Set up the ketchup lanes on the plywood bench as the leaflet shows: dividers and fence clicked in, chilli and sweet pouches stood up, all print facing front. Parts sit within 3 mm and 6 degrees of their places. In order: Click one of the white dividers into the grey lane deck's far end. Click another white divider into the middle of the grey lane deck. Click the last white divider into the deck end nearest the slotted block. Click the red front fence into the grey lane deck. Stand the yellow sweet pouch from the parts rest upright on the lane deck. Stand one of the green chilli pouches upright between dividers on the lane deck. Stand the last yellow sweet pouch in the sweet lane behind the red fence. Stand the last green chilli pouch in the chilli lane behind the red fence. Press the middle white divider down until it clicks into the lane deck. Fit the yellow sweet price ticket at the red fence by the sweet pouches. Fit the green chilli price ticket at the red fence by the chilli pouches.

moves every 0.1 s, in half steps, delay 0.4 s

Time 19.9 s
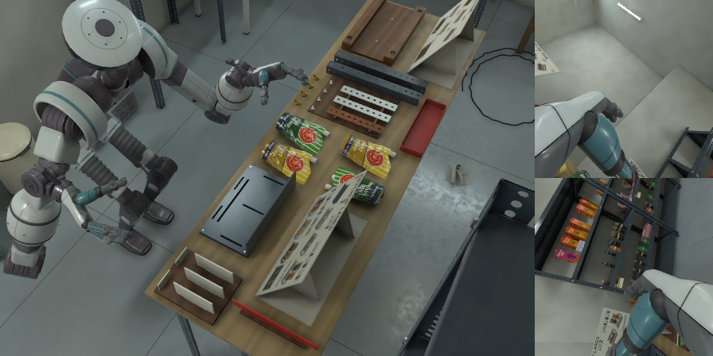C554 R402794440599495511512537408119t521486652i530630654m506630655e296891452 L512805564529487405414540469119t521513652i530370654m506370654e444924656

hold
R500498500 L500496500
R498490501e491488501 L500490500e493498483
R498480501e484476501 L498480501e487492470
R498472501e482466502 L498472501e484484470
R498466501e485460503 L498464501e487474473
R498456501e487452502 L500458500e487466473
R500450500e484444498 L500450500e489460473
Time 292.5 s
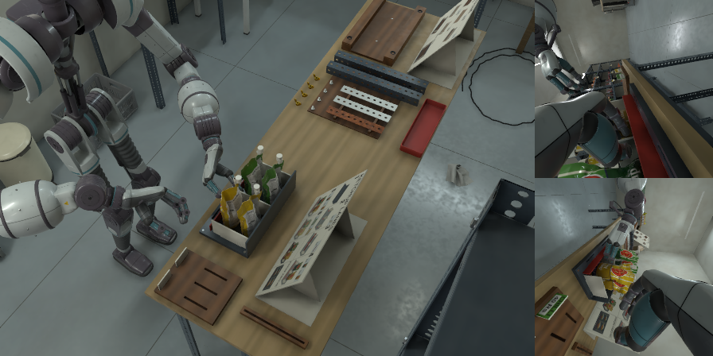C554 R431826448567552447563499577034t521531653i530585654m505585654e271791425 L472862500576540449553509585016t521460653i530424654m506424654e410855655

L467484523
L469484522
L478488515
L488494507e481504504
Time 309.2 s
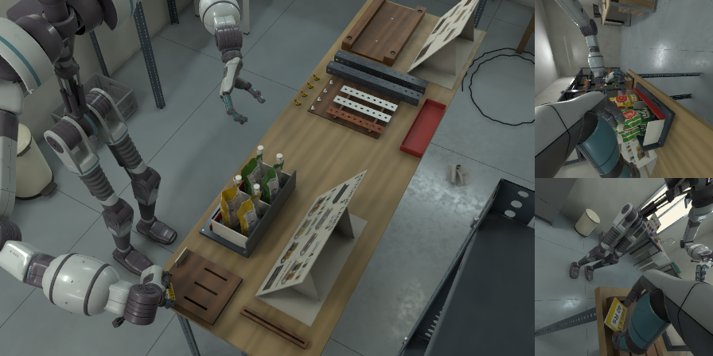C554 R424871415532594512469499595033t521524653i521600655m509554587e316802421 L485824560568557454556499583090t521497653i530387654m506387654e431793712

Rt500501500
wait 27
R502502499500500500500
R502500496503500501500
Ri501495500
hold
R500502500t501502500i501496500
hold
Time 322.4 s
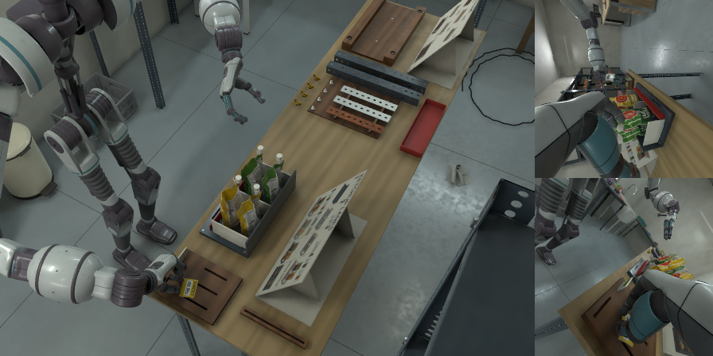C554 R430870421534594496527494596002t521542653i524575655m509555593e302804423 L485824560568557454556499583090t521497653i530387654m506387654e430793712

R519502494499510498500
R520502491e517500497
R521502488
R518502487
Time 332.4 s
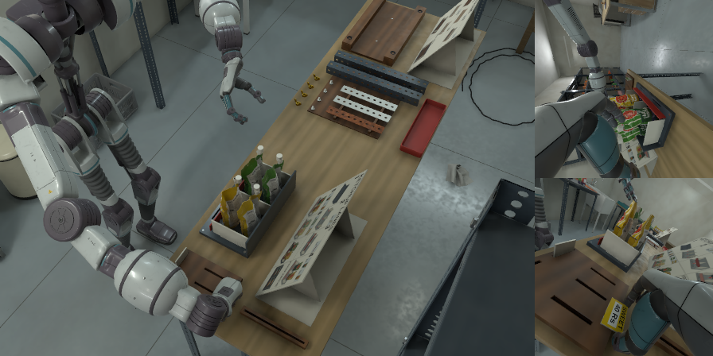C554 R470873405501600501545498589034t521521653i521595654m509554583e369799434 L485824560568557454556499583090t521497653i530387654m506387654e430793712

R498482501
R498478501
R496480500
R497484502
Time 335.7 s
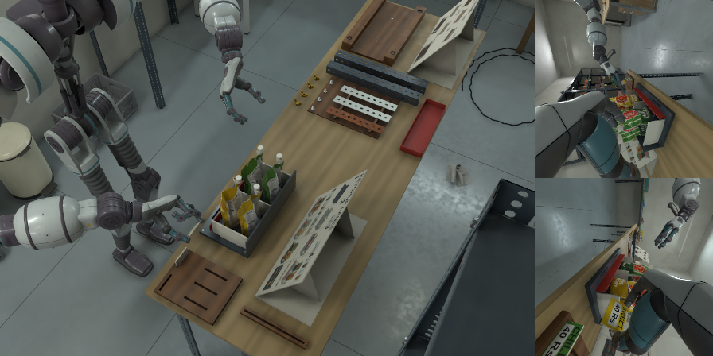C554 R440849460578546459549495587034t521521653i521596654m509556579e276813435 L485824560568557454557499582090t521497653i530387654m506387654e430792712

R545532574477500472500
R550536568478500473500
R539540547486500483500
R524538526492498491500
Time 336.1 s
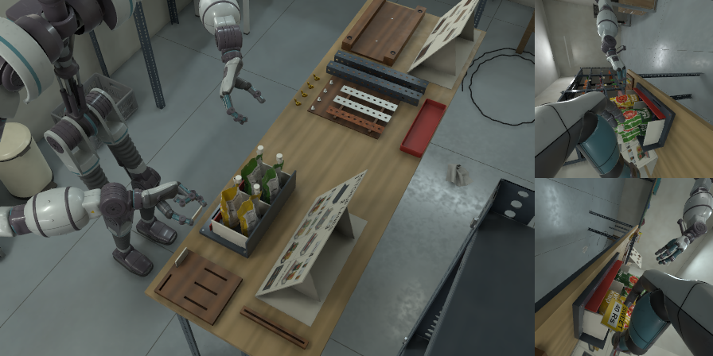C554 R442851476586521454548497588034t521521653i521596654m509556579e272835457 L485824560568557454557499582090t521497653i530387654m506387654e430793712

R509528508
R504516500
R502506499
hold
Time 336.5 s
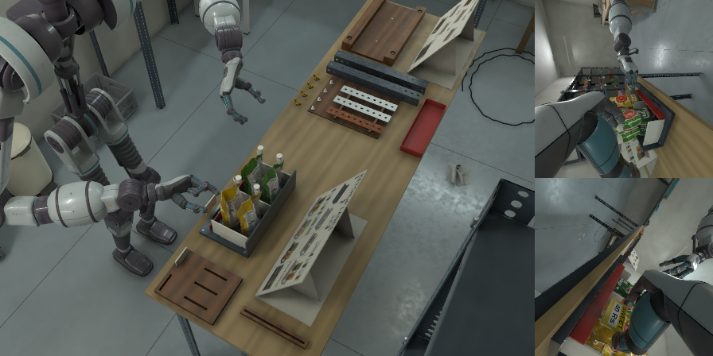C554 R451856490588499452548501588034t521521653i521596654m509556579e278850476 L485824560568557454556499583090t521497653i530387654m506387654e430793712

hold
hold
hold
hold
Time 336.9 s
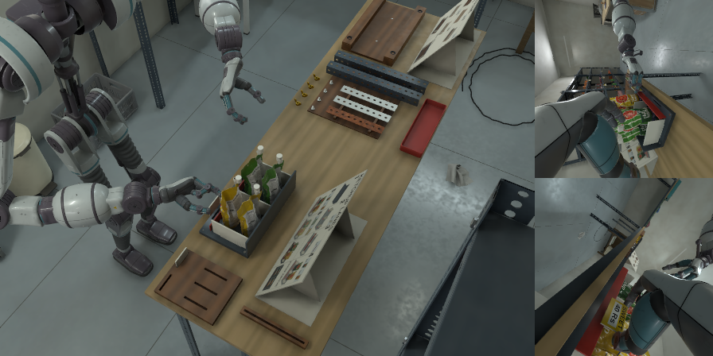C554 R452860491588497453547501588034t521521653i521596654m509556579e280851477 L485824560568557454556499583090t521497653i530387654m506387654e430793712

R500502500495502496500
R498506501492502491500
R498510504489502485500
R498510504486504483500
R498512504485504481500
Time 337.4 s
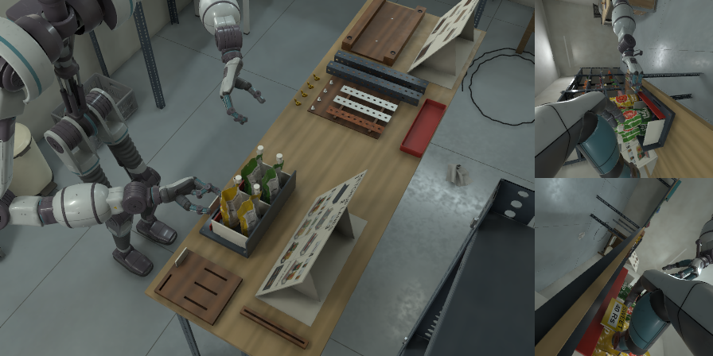C554 R452860491588497453547501588034t521521653i521596654m509556579e280851477 L485824560568557454556499583090t521497653i530387654m506387654e430793712

R498512504484504479500e503516537
R499512503484504479500e506516531
R499512503485504481500e507516533
R499510503487502485500e508514530
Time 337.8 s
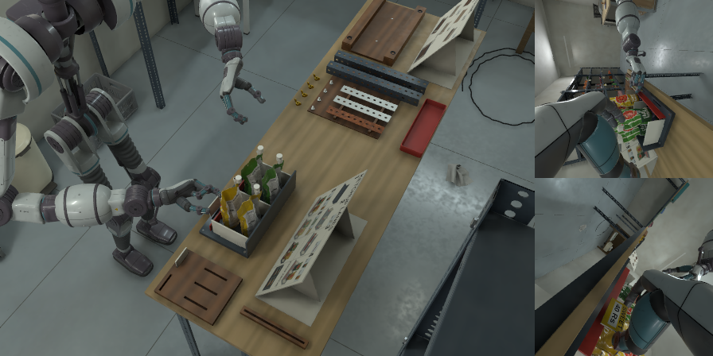C554 R452861491587486452549503587034t521521653i521596654m509556579e279854483 L485824560568557454556499583090t521497653i530387654m506387654e430793712

R499504503490502487500e507508521
R498510501494502494500
R500510500
R502508499
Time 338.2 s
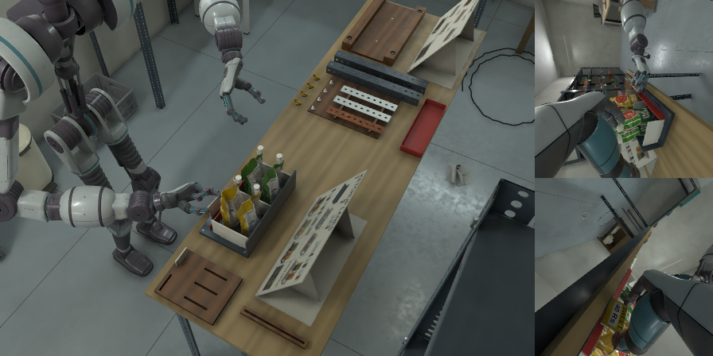C554 R451863492582469452552506585034t521521653i521596654m509556579e280857490 L485825560568557454556499583090t521497653i530387654m506387654e431793712

R500504500
R498504501
R498504504501500502500
R501500502506500510500
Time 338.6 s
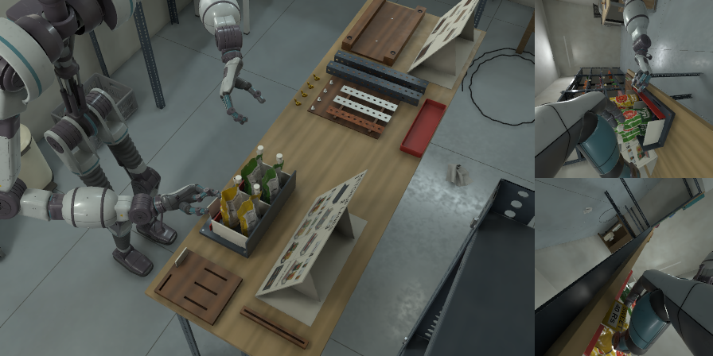C554 R451864492580462453553507585034t521521653i521596654m509556579e281858493 L485824560568557454556499583090t521497653i530387654m506387654e430793712

R505496501513500518500
R510494497518498524500
R510494497521498525500
R509496495524498521500
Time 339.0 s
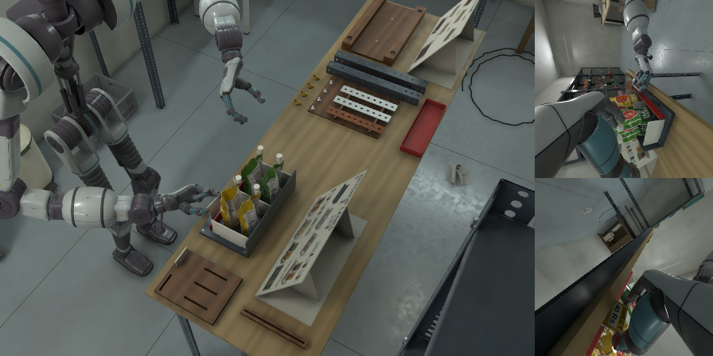C554 R451865492580463453553507585034t521521653i521595654m509556579e281858493 L485824560568557454556499583090t521497653i530387654m506387654e430793712

R508498493524498518500
R507502492521498516500
R508502493516500512500
R504508495509500508500
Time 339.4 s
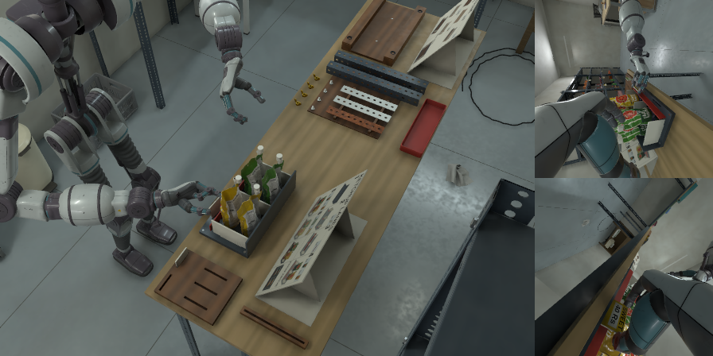C554 R453864492585480451551505586035t520521653i521595654m509556579e280856489 L485824560568557454556499583090t521497653i530387654m506387654e430793712

R502510496
R500500500500500500500t505518497
hold
R500494500
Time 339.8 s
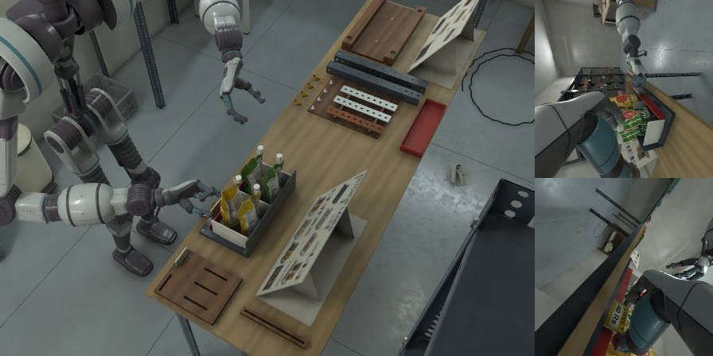C554 R454865490586497449551497586035t519521653i521595654m509556579e281855484 L485824560568557454556499583090t521497653i530387654m506387654e430793712

hold
hold
hold
R499500498497498499500
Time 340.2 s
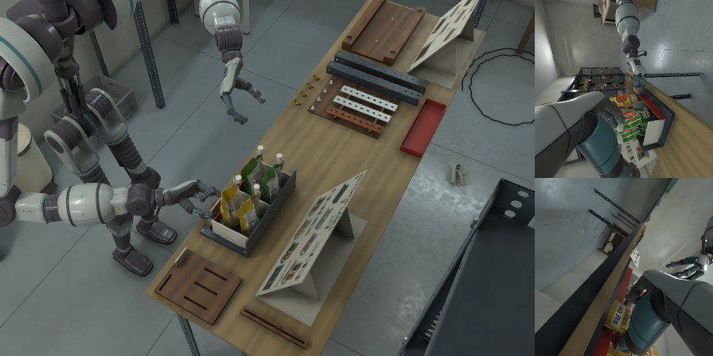C554 R454865490586498450550497586034t522521653i521595654m509556579e281855484 L485824560568557454556499583090t521497653i530387654m506387654e430793712

R497500499488496495500
R495502499478496490500
R492504502469500483500
R493506504471502482500
R496506505483502487500
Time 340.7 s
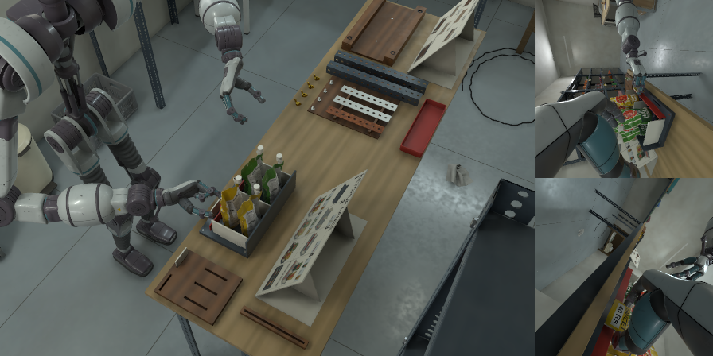C554 R454865490587498450550498587034t522522653i521595654m509556579e281855483 L485824560568557454556499583090t521497653i530387654m506387654e430793712

R498506501
R498504501499500498500
R498504501
Rt500516497i503483497
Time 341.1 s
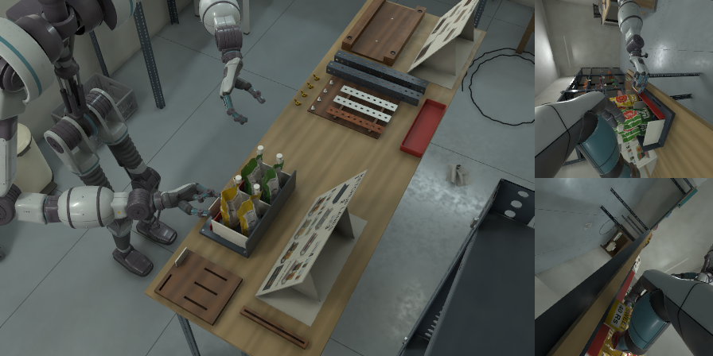C554 R453865491585479453550509586033t522522653i521595654m509556579e280855485 L485824560568557454556499583090t521497653i530387654m506387654e430793712

R498502501501500502500
R499500503503500505500
R501498502505500509500
R504496500508500514500
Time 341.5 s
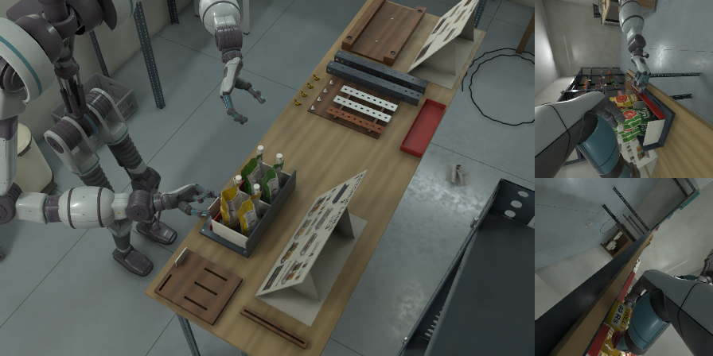C554 R452866491585477453550509586033t522522653i521595654m509556579e280856486 L485824560568557454556499583090t521497653i530387654m506387654e430793712

R506496499511500519500
R508498498512500521500
R507498496514500520500
R505500497511500515500
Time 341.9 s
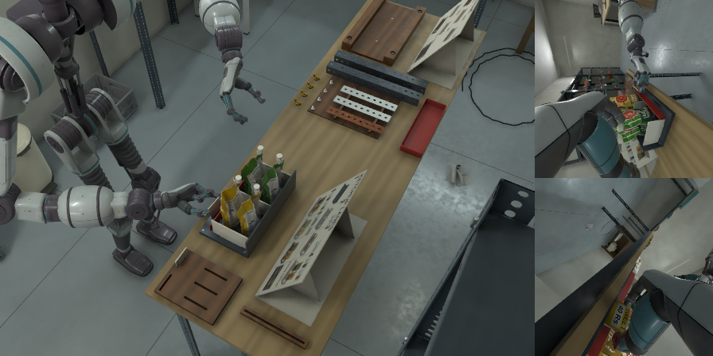C554 R452866491586481452550509586033t521522653i522594654m509556579e280855486 L485824560568557454556499583090t521497653i530387654m506387654e430793712

R503502498509500508500
R501508497509500504500
R500508496512500500500
R498508497511500496500t502517497i501485498
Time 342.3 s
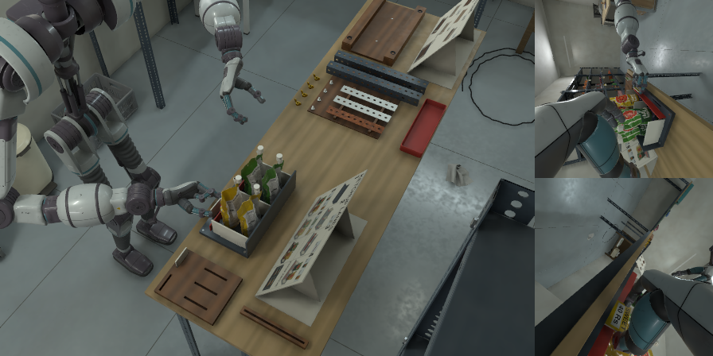C554 R454866490587497451549509587033t521522653i522594654m509556579e281853480 L485824560568557454556499583090t521497653i530387654m506387654e430793712

R499506498509500495500
R499504498
R500502500
hold
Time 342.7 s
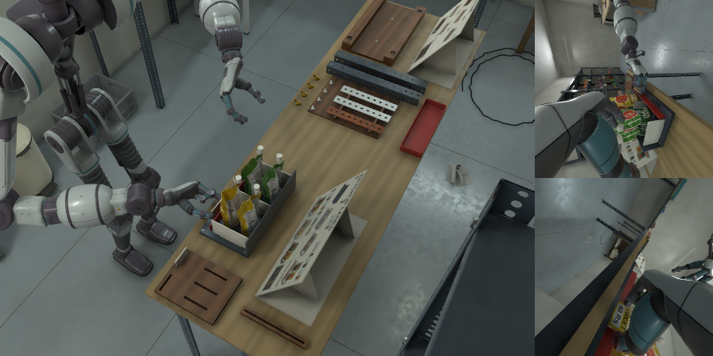C554 R454868490587503451548503587032t521522653i522594654m509556579e282853478 L485824560568557454556499583090t521497653i530387654m506387654e430793712

hold
hold
R500502500t501510499i501490499
R500504500t500502500i500498500
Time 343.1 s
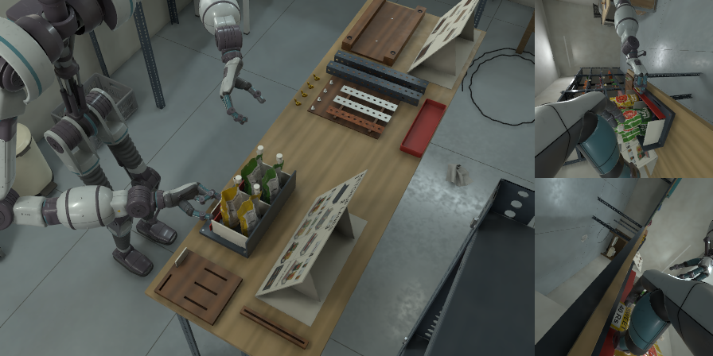C554 R454868490587502452548500587032t521523653i522594654m509556579e282853479 L485824560568557454556499583090t521497653i530387654m506387654e430793712

Rt500499500i500500499
Ri501500500
R500498500t501500500i501500500
R498496501t501500500
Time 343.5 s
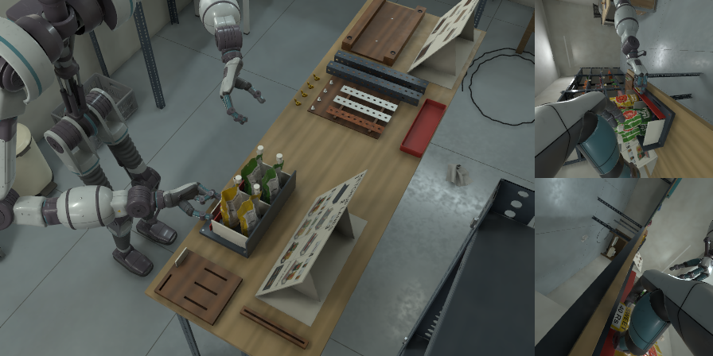C554 R454868490587502452548500587033t521522653i521595654m509556579e282853479 L485824560568557454556499583090t521497653i530387654m506387654e430793712

R488494507t501497500i500502500
R473490513t500492500i499506500m500499506
R453482515502500503500t500492500i499507500m500500507
R442472508505500509500t500495500i499504500m500500507
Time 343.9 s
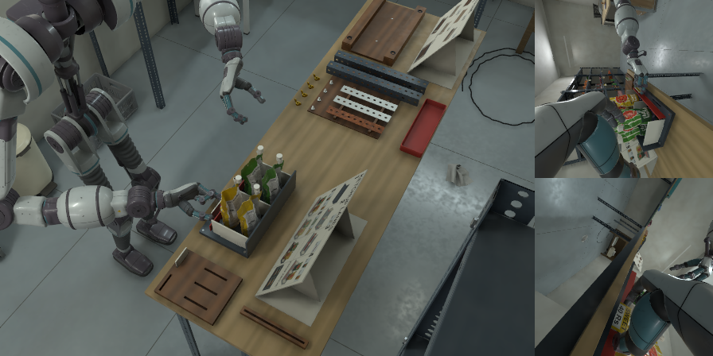C554 R454869490587503452548500587037t521520653i522598654m509556579e282853479 L485824560568557454556499583090t521497653i530387654m506387654e430793712

R444460483511500519500t500499500i500499500m500500507
R455454457516502528500t500501500i500498500m500499506
R462452439518502531500m500499505e479436411
R463454436519502533500m500499503e486428404
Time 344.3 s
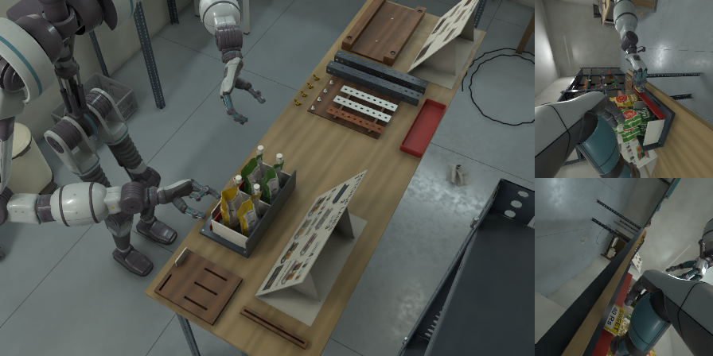C554 R447866492587505452548500587047t521513653i521604655m509556585e277852480 L485824560568557454557499582090t521497653i530387654m506387654e430793712

R464456433519502533500
R464466429519502533500
R462478418520500530500
R463490411521500532500
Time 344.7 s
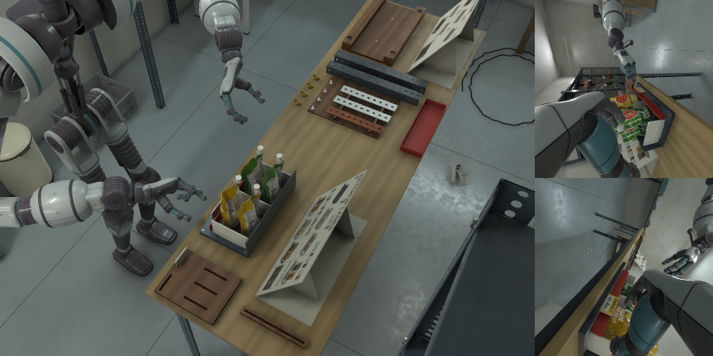C554 R438859485585523452549500587045t521513653i521603655m509555591e269842468 L485824560568557454556499583090t521497653i530387654m506387654e430793712

R462500406519500533500e504356394
R466504409518500531500
R471504425514500524500
R482498444510502517500
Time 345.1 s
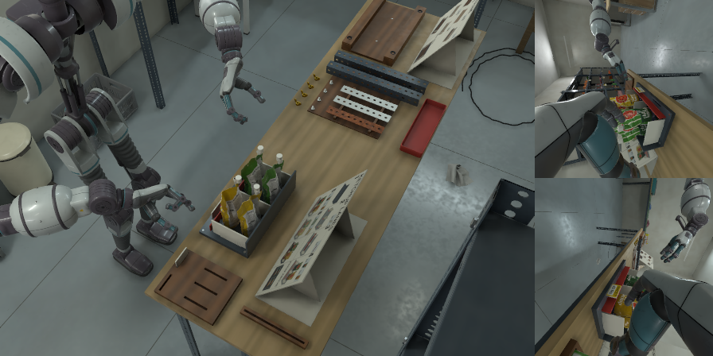C554 R430854472577547457549500587045t521513653i521602655m509554593e267821446 L485824560568557454556499583090t521497653i530387654m506387654e430793712

R488502468506500510500
R496502484503500505500
R499500494
hold
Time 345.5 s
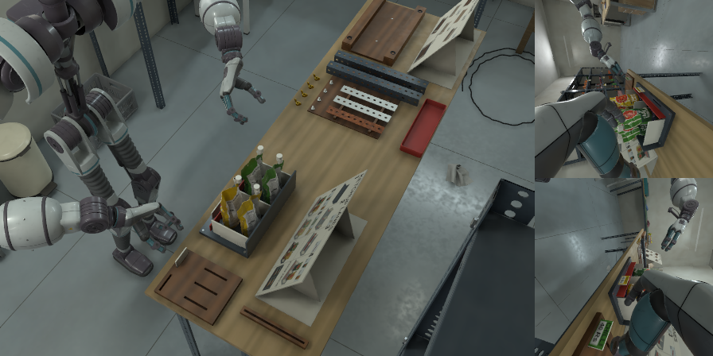C554 R422855453564568464549500587045t521513653i521602655m509554593e268795428 L485824560568557454556499583090t521497653i530387654m506387654e431793712

hold
hold
R510516494
R521534488
R529546483
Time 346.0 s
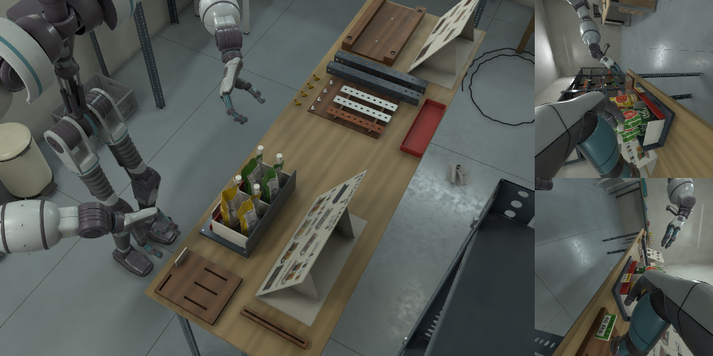C554 R421856450561571465549500587045t521513653i521602655m509554593e269790425 L485824560568557454556499583090t521497653i530387654m506387654e431793712

R533544481
R529538483
R521526488
R510512494
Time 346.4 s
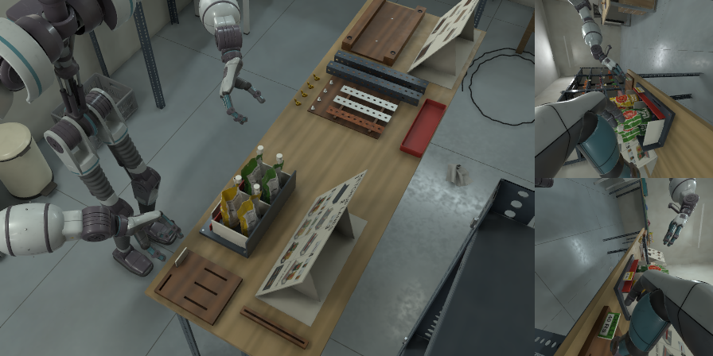C554 R423860449561571465549500587045t521513653i521602655m509554593e270793426 L485824560568557454556499583090t521497653i530387654m506387654e430793712

hold
hold
hold
R502502499499498498500
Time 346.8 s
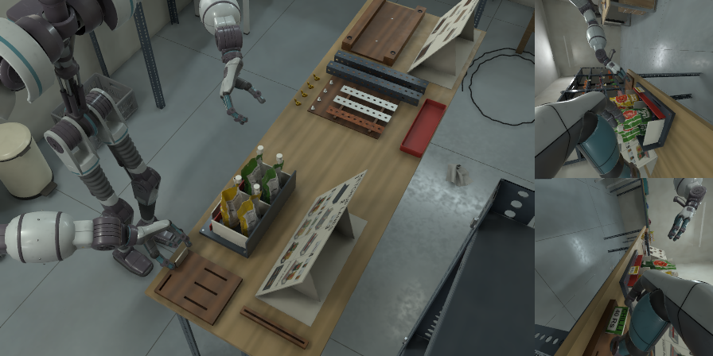C554 R429867446561571465549500587045t521513653i521602655m509554593e276801428 L485824560568557454556499583090t521497653i530387654m506387654e431793712

R503502498
R503502498502498499500
hold
hold
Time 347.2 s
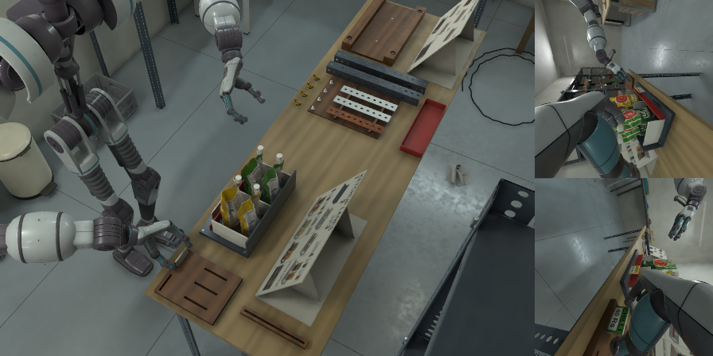C554 R429867446561571465549500587045t521513653i521602655m509554593e276802428 L485824560568557454556499583090t521497653i530387654m506387654e431793712

hold
Rt500504500i500496500
Rt500508500i500493500
Rt500511500i500490500
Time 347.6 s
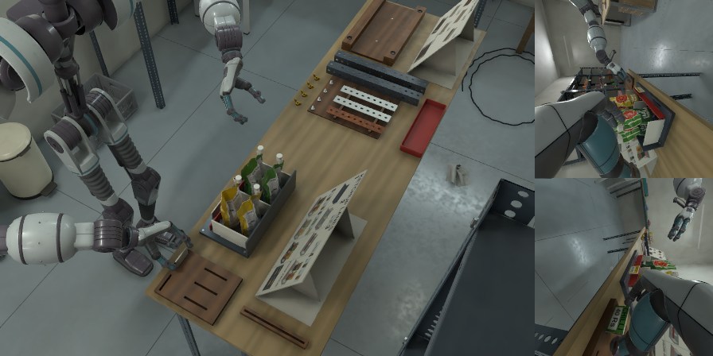C554 R430867445562571466548499588045t521513653i521602655m509554593e276801428 L485824560568557454556499583090t521497653i530387654m506387654e431793712

Rt500502500i500498500
Rt501505500i501494500m500500498
Rt501511499i502488499m500499496
Rt501515498i502485498
Rm500500496
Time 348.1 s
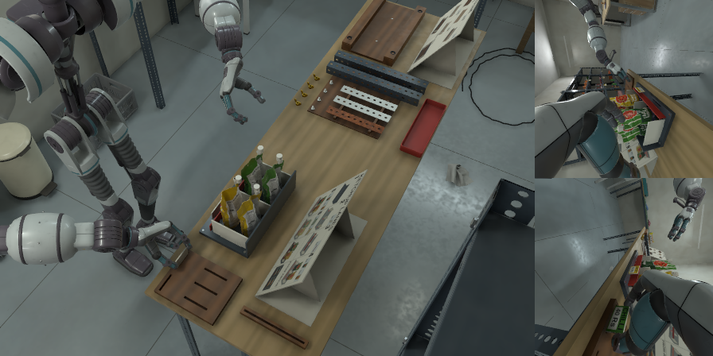C554 R430867445562571466548499588035t521520653i521597655m509554593e276801428 L485824560568557454556499583090t521497653i530387654m506387654e431793712

Rt501517498i502484498m500500496
Rm500500496
Rm500500496
hold
Rm500500496
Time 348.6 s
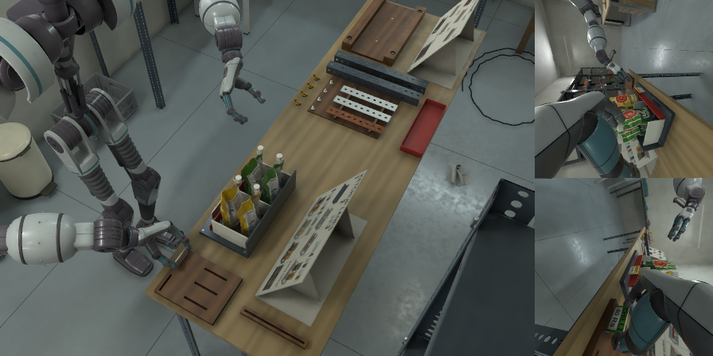C554 R430867445562571466548499588034t521520653i522595655m509553588e276801428 L485824560568557454556499583090t521497653i530387654m506387654e431793712

R500494500
R500480500t502517497i502483497m500501497
R500462500
R499446503
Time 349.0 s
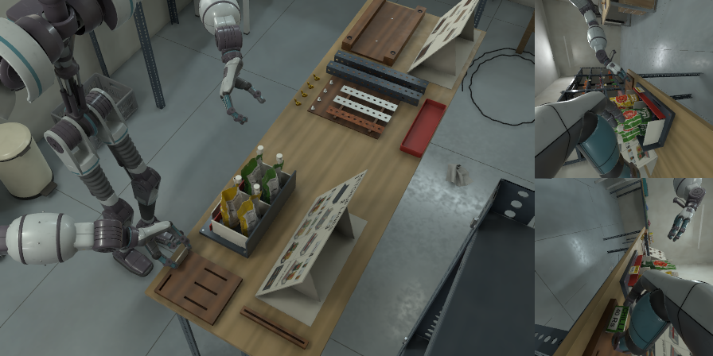C554 R430867445562571466548499588033t521520653i522595655m509554584e276801428 L485824560568557454556499583090t521497653i530387654m506387654e431793712

R503438521m500501499
R509434552
R519444577
R531458590
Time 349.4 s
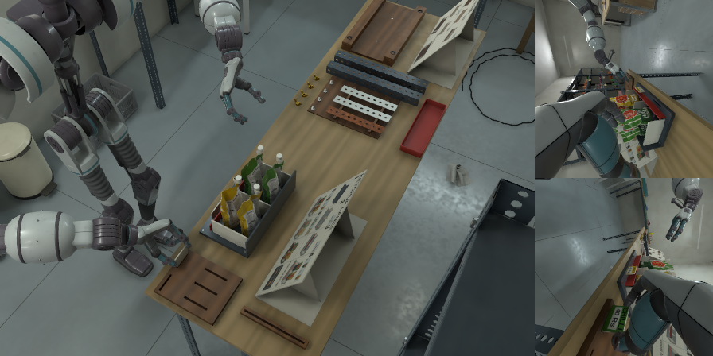C554 R430863446562571466548499588034t522520653i522595655m509555580e276800427 L485824560568557454556499583090t521497653i530387654m506387654e431793712

R541478596
R550490596e566596538
R552498595e574598545
R554500594e579592549
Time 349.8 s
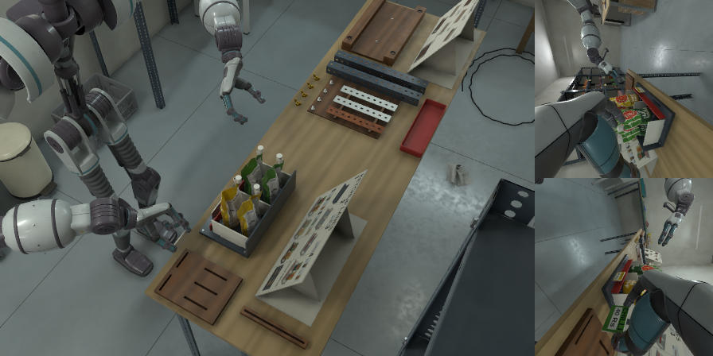C554 R431851454562571466548499588034t522520653i521595655m509555579e277799426 L485824560568557454556499583090t521497653i530387654m506387654e430793712

R555502595e583584552
R553500596e586578554
R552500595e586572557
R552502595e587566559
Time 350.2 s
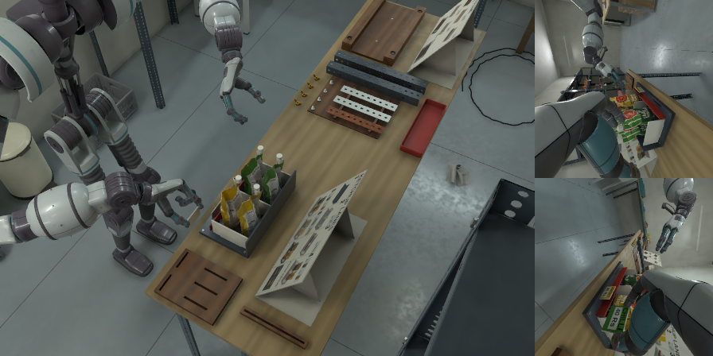C554 R441848474562571466548499588034t522520653i521595655m509556579e290817433 L485824560568557454556499583090t521497653i530387654m506387654e430793712

R555498595e587558563
R553504596e583554568
R548508588493500492500e564550572
R538520575484500484500e532550572
